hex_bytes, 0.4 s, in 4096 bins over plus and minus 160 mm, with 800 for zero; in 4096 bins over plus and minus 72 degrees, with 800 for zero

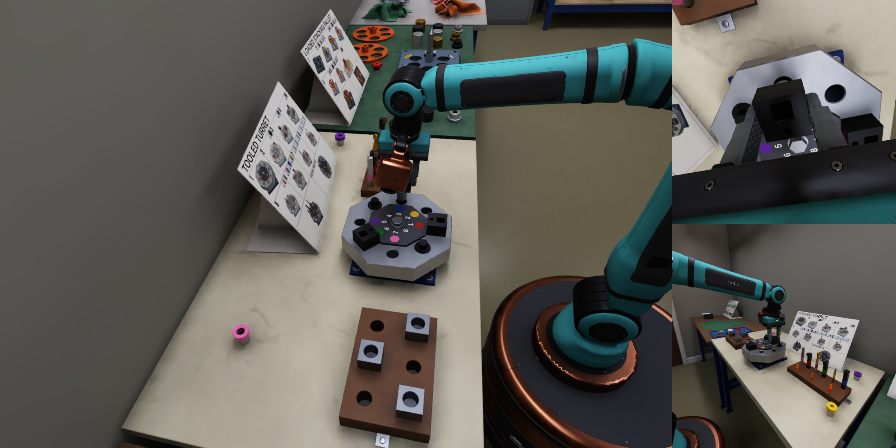R 115 619 788, 0 100 0, 97 0 -23, 44. Camera 1573, -5 69 72, 100 7 0

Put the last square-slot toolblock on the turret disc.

7F880C8057FF7FE7FCB5F
